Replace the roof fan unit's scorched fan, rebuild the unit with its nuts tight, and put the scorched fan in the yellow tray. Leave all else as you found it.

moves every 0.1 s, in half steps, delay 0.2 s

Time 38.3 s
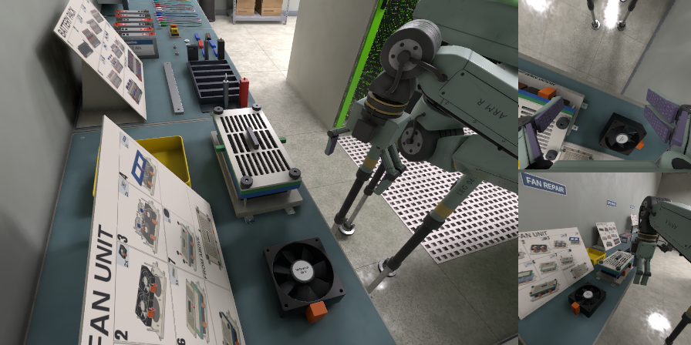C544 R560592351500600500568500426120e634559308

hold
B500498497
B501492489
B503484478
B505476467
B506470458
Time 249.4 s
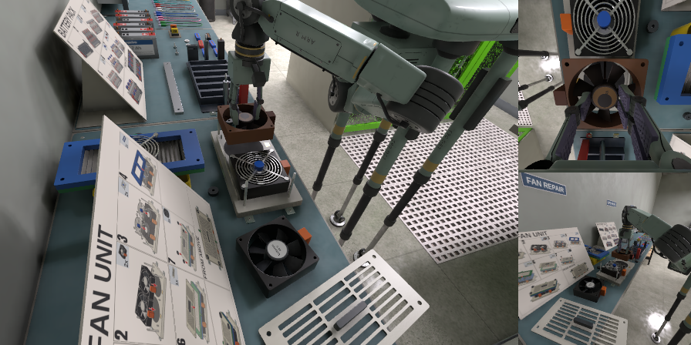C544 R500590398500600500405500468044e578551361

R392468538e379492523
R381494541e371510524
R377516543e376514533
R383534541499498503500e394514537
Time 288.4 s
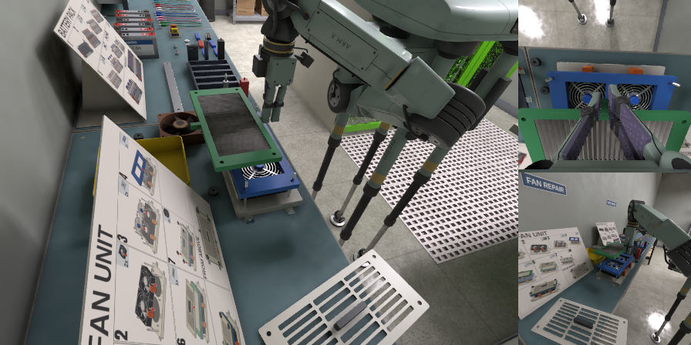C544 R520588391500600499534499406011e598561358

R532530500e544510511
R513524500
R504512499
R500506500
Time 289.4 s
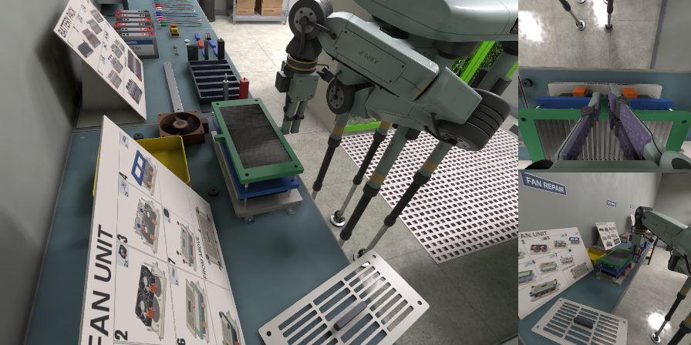C544 R529595391500600500534500406011e609563360

R503510501
R500512500
R500512500
R500510500
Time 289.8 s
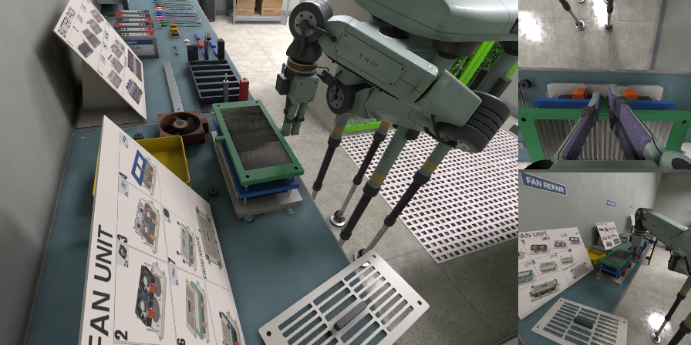C544 R529597391500600500534500406011e609564360

R500510500
R500512500
R500512500
R500510500
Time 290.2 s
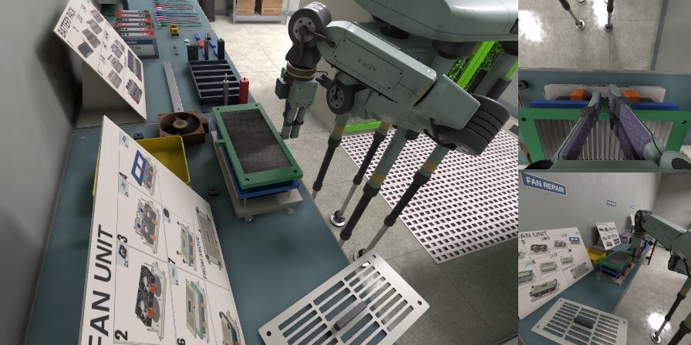C544 R529599391500600500534500406011e609565360

R500510500
R500512500
R500512500
R500510500
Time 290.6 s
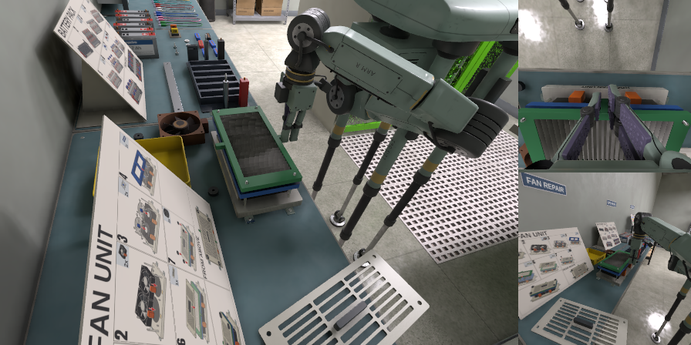C544 R529602391500600500534500406011e610567359

hold
hold
hold
R500500500500500500516
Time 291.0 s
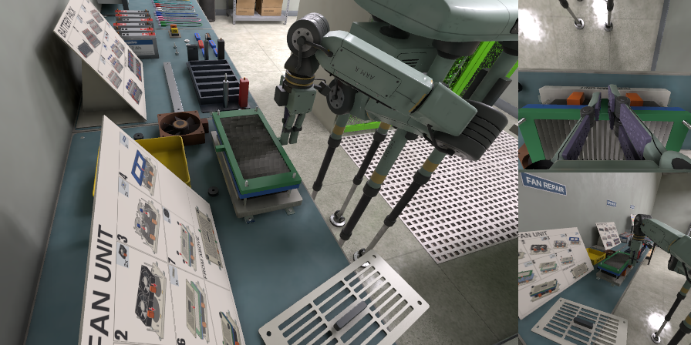C544 R529603391500600500534500406011e610568359

hold
hold
hold
hold
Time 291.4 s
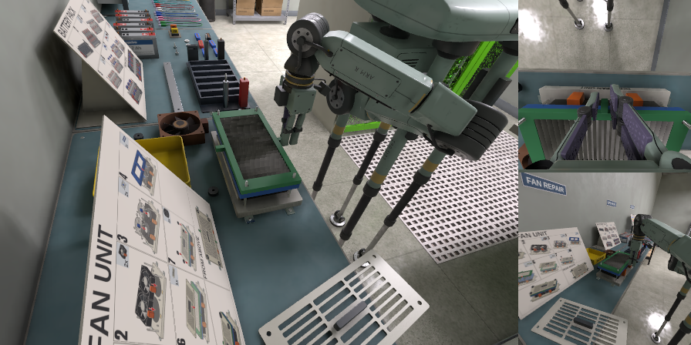C544 R529603391500600500534500406026e610568359

hold
R500494500500496500500
R503468503500476500500e510462518
R506440500500452500500e519438532
R504428482500426500500e514446529
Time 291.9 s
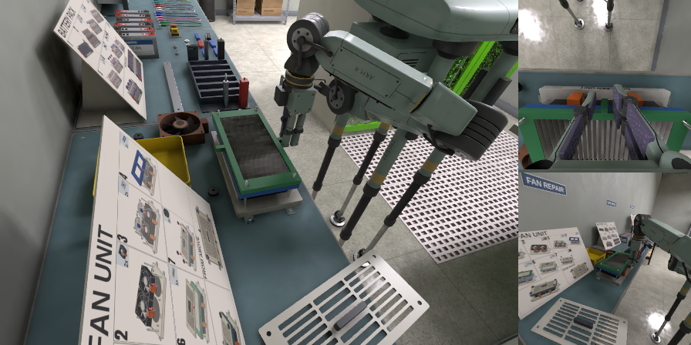C544 R529602391500600500536500407027e610565360

R502436455500408500500e508472516
R510462415500400500500e521496512
R525486384500398500500e540504518
R534500367500396500500e544510517
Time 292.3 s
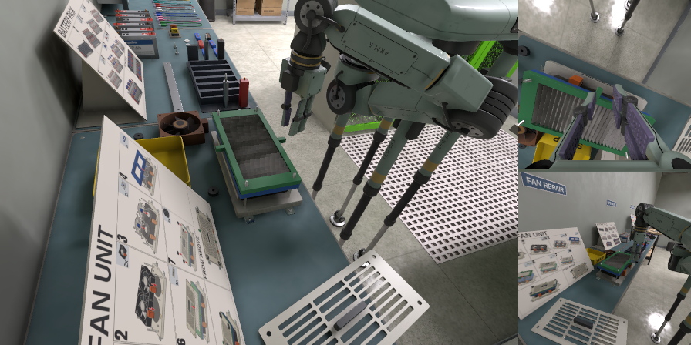C544 R530589385500600500579500439027e614558365

R536502366500398500500e532508513
R534502369500400500500e522504510
R536502368497400499500e513502506
R536502368497398499500e502504499
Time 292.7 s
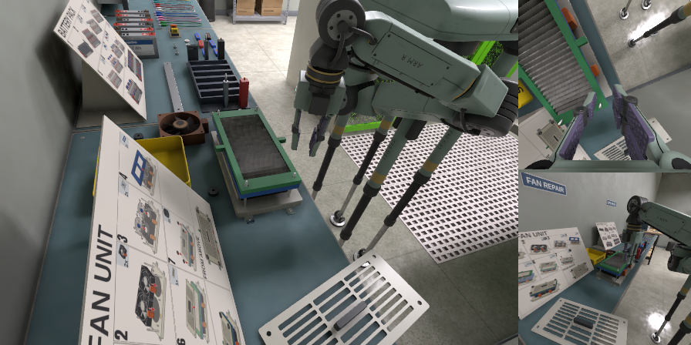C544 R536588359500600501600500506027e621559368

R535504370497400499500e492502494
R534508369497398499500e485496494
R534512369497398499500e477502487
R534520369497400499500
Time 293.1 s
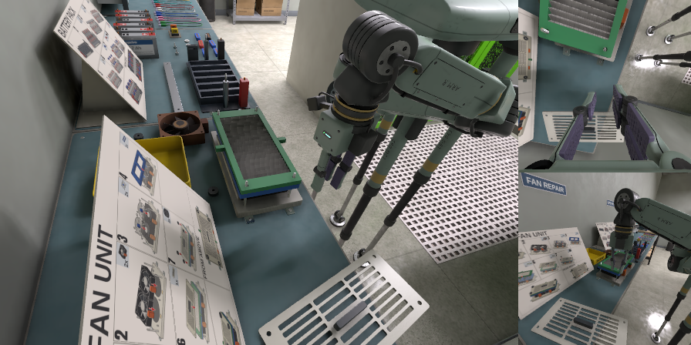C544 R544589332500600501571499571027e620560367

R532530374497402499500
R531544378497402499500
R527556392497404499500
R520570415497414499500
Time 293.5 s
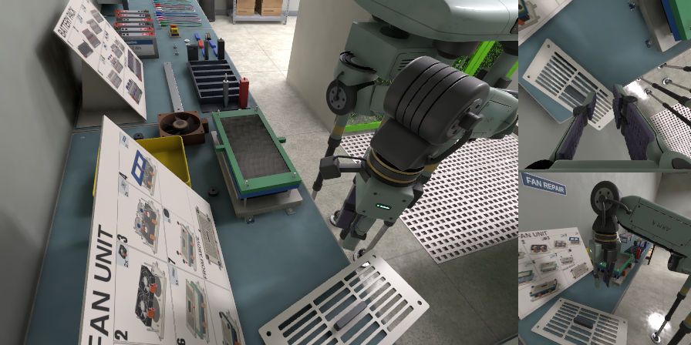C544 R551593306500600502507498600027e612561363

R513574445496430499500
R506570473496452499500
R503558489497470499500
R499540496498484501500
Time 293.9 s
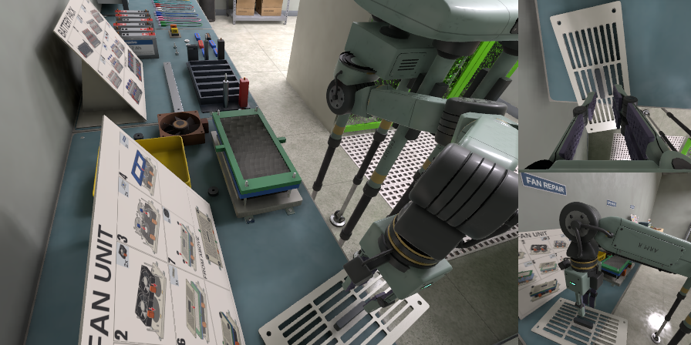C544 R555606291500600501452499588027e610567359

R498526501
R498512501
hold
hold
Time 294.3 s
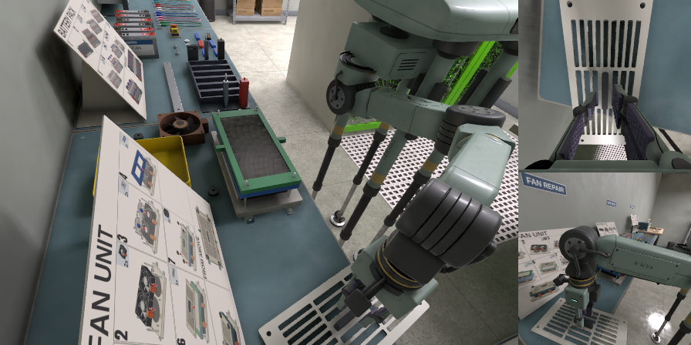C544 R555614290500600500443500582027e611569359

R500500500
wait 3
R500504500
R498508501
R498512501
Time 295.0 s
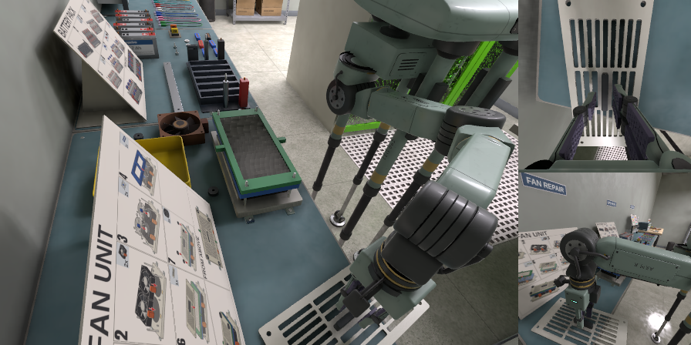C544 R555615290500600500443500583027e611569359

R498512501
R500512500
R500510500
R500510500
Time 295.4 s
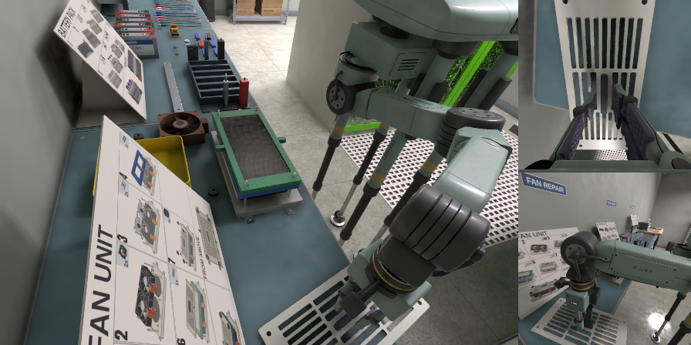C544 R554617290500600500444500583027e612570359

R500510500
R500512500
R500510500
R500506500
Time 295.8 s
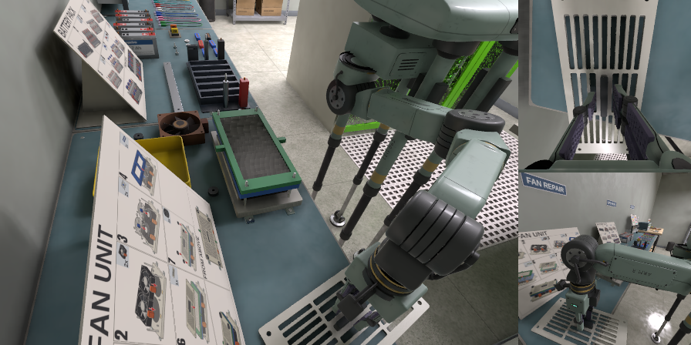C544 R554619290500600500443500582027e612571359

hold
hold
R500500500500500500473
hold
hold
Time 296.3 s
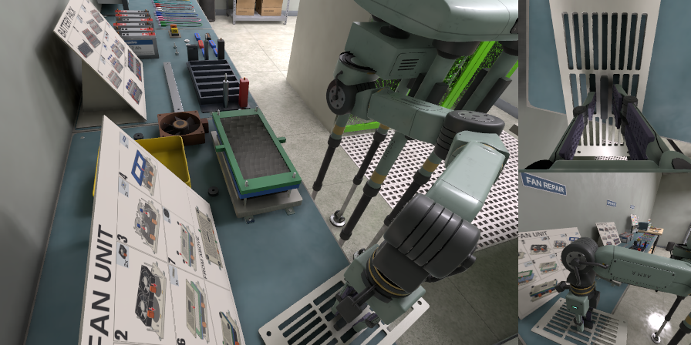C544 R554620290500600500443500582027e612572359

hold
hold
hold
hold
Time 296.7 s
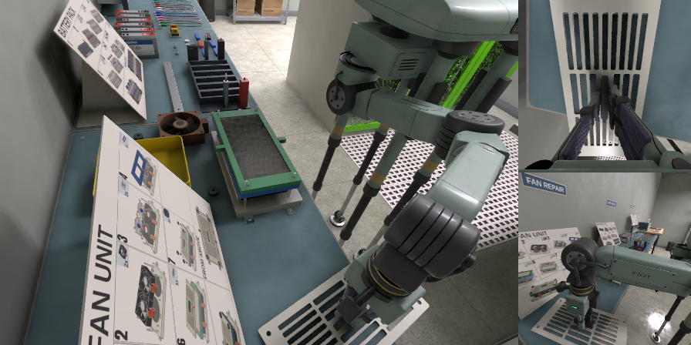C544 R554620290500600500443500582012e612572359

hold
hold
R499480503
R497450505
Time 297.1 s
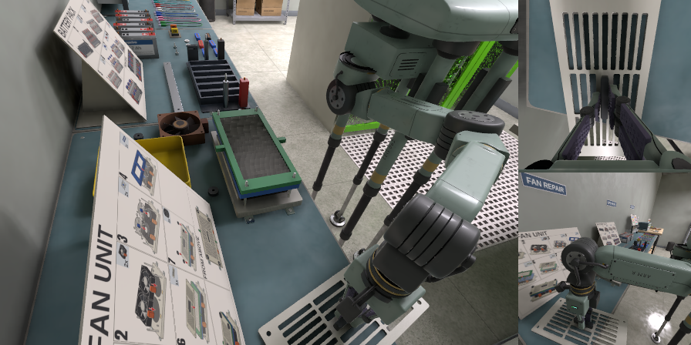C544 R554620290500600500443500582011e612572359

R490416520
R480398540
R465398566500488500500
R454410589502470499500e501462516
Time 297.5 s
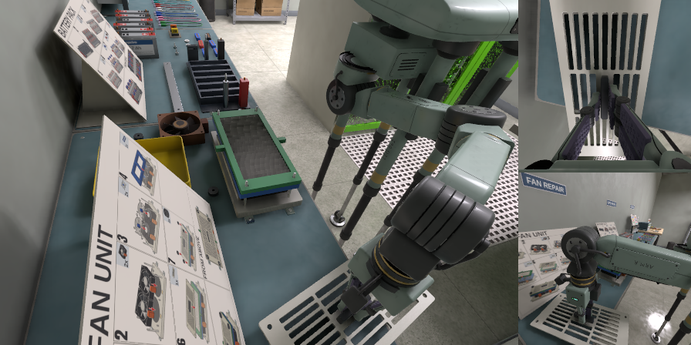C544 R553609293500600500444500583011e611565361

R447434602502452499500e505484509
R442448610502438499500e506494506
R441462614502432499500e500498500
R438470619503430501500e494504496
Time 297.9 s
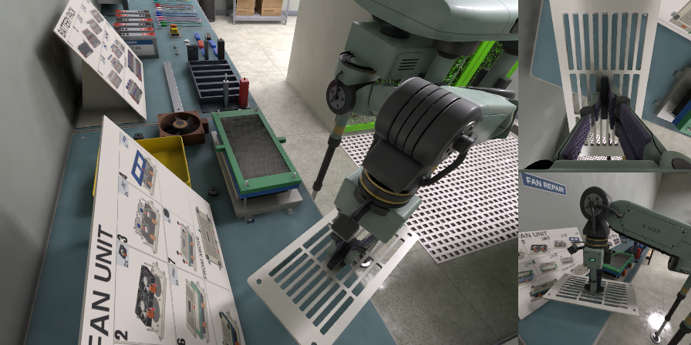C544 R543592311500600499425501566011e612559363

R438480619503430501500e487506492
R438484619503430501500e478502490
R438488619502432499500e469500489
R437492622502430499500e460498486
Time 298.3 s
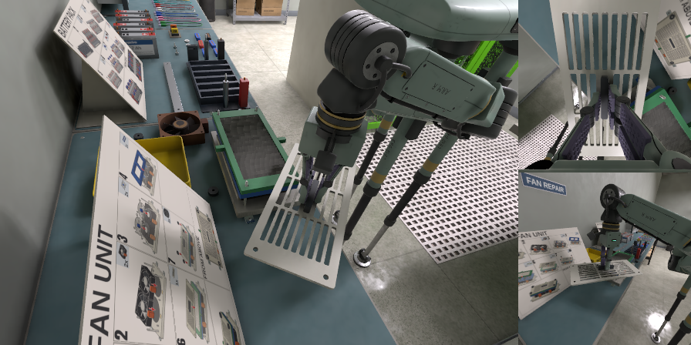C544 R531586335500600499403500523011e610559363

R434496625503436501500e451498485
R433498623503448501500e442498483
R438504617503466501500e436500485
R446510604e437500487
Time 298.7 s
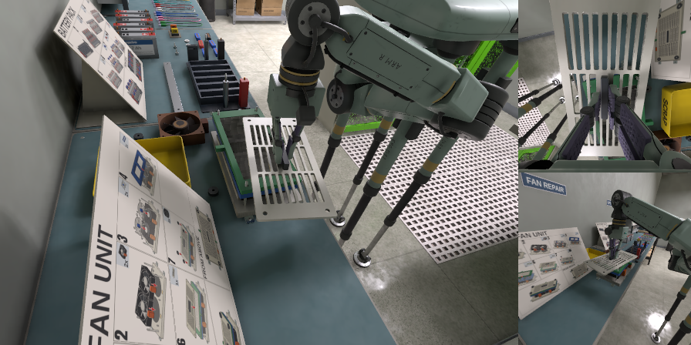C544 R518585360500600499403500477011e600558360

R455520587e449500492
R466530564e464502493
R480532536
R490526516
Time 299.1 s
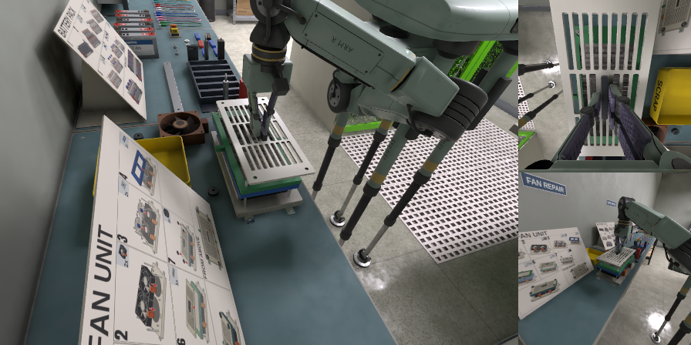C544 R508588380500600500406500467011e590557358

R497516503
R500508500
hold
hold
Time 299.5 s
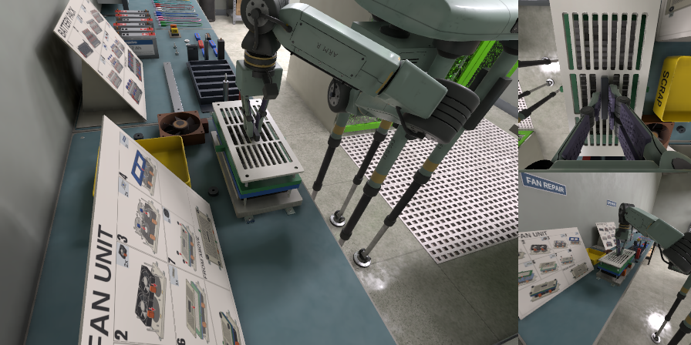C544 R506592383500600500405500467011e589559357

hold
R500502500
R500506500
R500510500
R500510500
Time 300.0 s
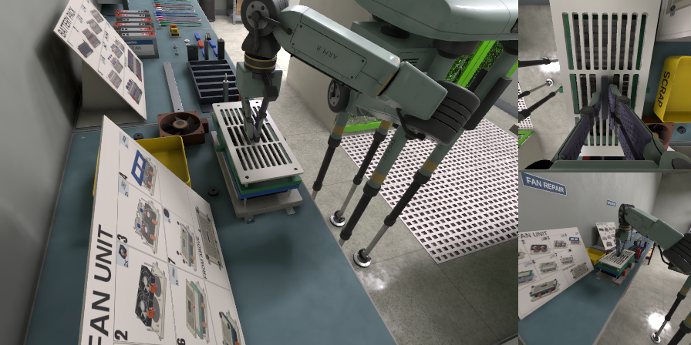C544 R507593383500600500405500467011e589559357

R500510500
R500510500
R500510500
R500508500
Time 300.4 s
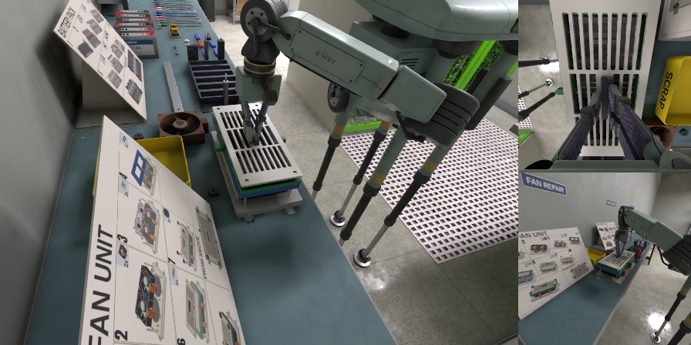C544 R506596383500600500406500467011e589560357

R500510500
R500510500
R500508500
hold
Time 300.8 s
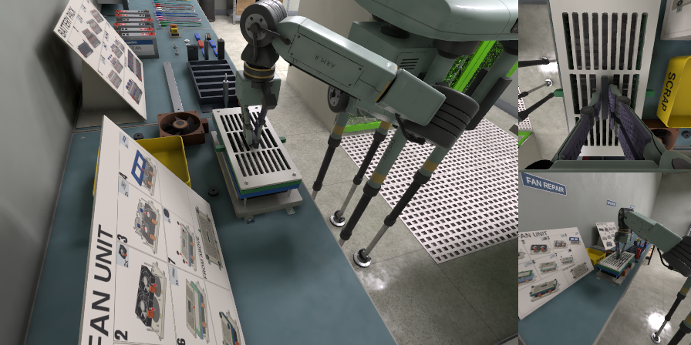C544 R506598383500600500406500467011e590561357

hold
R500502500500500500530
hold
hold
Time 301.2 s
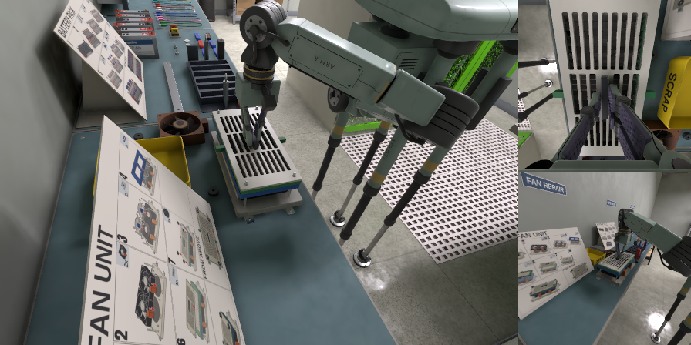C544 R506598383500600499406500467013e590561357

hold
hold
hold
R499492503
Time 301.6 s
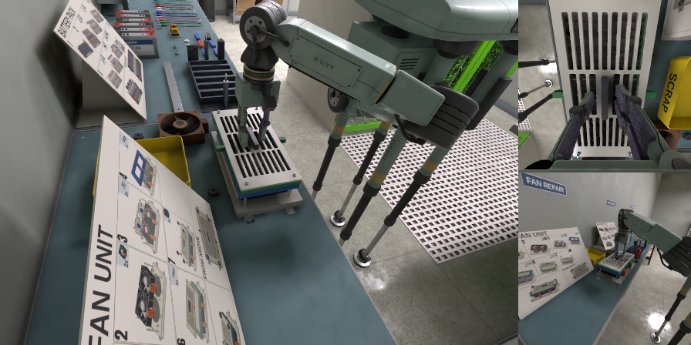C544 R506598383500600500406500467042e590561357

R497466509502502499500
R490440527500504500500
R478436560500506500500
R465452592500508500500
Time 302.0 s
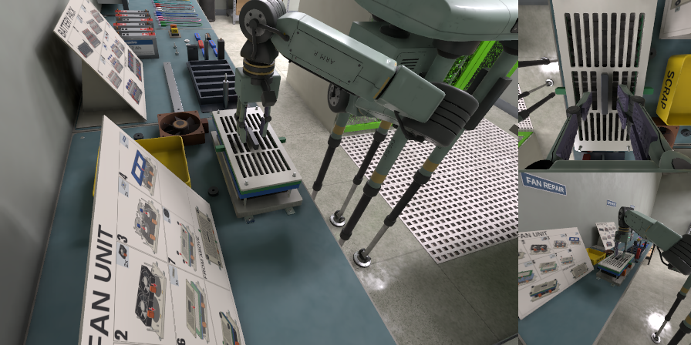C544 R506592385500600500405500469042e588557358

R457478613500508500500e425460521
R457500618500508500500e413476518
R457520618500506500500e400502510
R457538611503506501500e401508512
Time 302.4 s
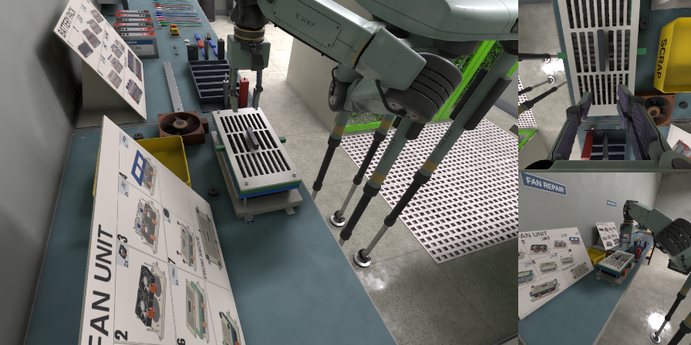C544 R498586406500600499404500474042e573549362

R461560599503508501500e412512514
R468578587503508501500e411536506
R478588562500508500500e427550497
R485588539503506501500e451548493
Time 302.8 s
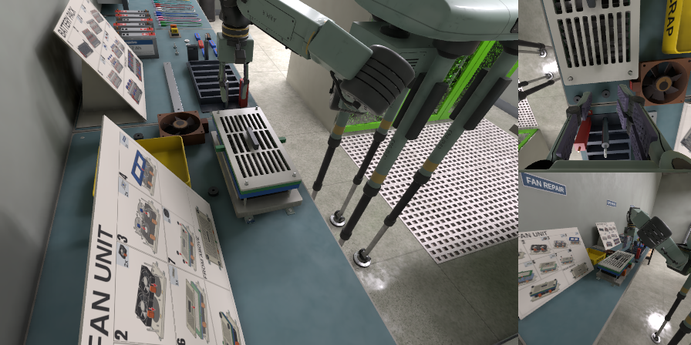C544 R490597426500600499402500479042e554552365

R494576519501504502500
R498556507
R499538503500502500500
R500522500
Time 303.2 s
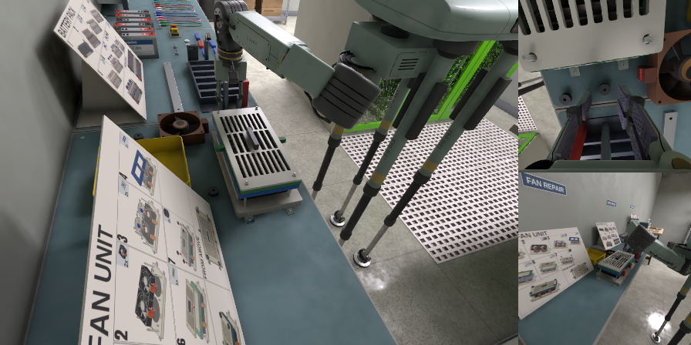C544 R488613432500600499402500482042e547559364

R500510500
hold
R500500500
hold
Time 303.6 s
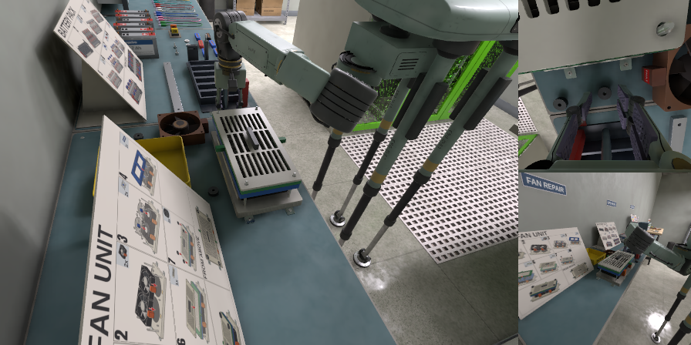C544 R488616432500600500402500482042e546560363

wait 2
R500502500
R500508500
R498510501
R498510501
R501510502
R501512502
